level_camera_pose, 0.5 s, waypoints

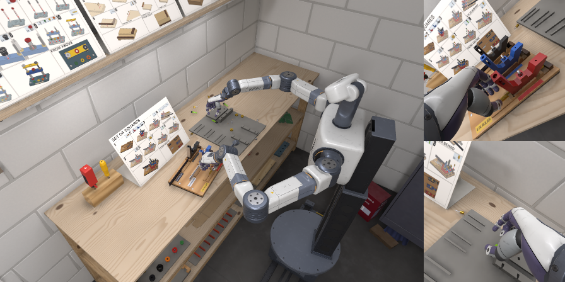R -4 1150 1419, -12 97 -23, -89 0 45, 20, tips 15 22 124, 15 71 125, 6 44 74, -10 40 66, -21 39 59. L -13 1179 1016, -2 100 3, 80 4 -60, 18, tips 15 -31 124, 21 -64 125, 4 -63 125, -12 -64 122, -27 -66 110. Base. Camera 1253, 0 70 72, 100 1 0
R499788605488597477411500545020t500500500i500500500m500500500r500500500l500500500 L497795504498600503580504440018t500500500i500500500m500500500r500500500l500500500 B500500500

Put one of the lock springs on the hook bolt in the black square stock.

Rt500499500 L495791484493600506579509439018i500499500
